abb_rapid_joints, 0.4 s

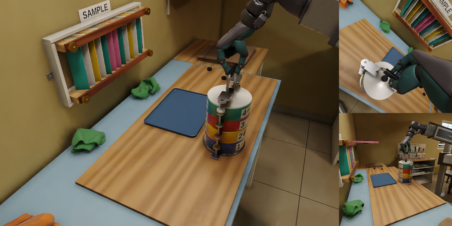R joints 39 103 57 8 -79 -17, 523 -338 293, -20 8 -98, 91 -35 -21, 11, tips 15 34 122, 23 61 122, 6 60 123, -8 28 64, -17 31 56. Torso joints 694. Base. Camera 650 372 640, 7 -81 -58, -100 -7 -2
MoveAbsJ [38.9,102.7,56.6,7.5,-79.3,-17.4], vmax, fine, tool0;
g_MoveTo 11.1;
Set_thumb [15.0,34.4,121.9];
Set_index [23.1,60.8,122.1];
Set_middle [5.9,60.2,122.9];
Set_ring [-8.2,28.5,64.1];
Set_little [-17.1,31.0,56.2];
Set_torso [694.2];
Set_base [0.0,0.0,0.0];

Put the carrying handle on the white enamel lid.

MoveAbsJ [38.5,102.1,52.2,6.6,-78.0,-17.3], vmax, fine, tool0;
g_MoveTo 0.0;
Set_thumb [15.2,47.5,117.4];
Set_index [22.6,55.6,121.4];
Set_middle [5.5,51.7,119.2];
Set_ring [-8.7,28.8,62.8];
Set_little [-16.4,31.0,56.9];
